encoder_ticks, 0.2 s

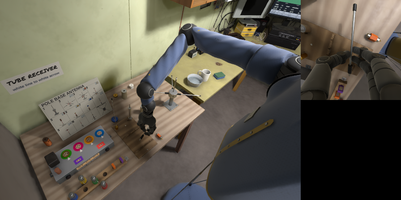R joints 82 26 -112 115 -70 -18 -10, 573 -54 904, 1 0 -100, -99 -13 -1, 0, tips 0 -12 176, 15 11 178, -15 11 178. Torso joints 896. Base. Camera 269 427 1837, 35 -57 -74, -81 -58 6
2980,2347,774,3360,1257,1840,1935,0,0,-12,176,15,11,178,-15,11,178,896,0,0,2048

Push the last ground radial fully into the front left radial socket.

2976,2391,784,3388,1242,1835,2160,0,0,-3,172,15,6,175,-15,4,176,896,0,0,2048
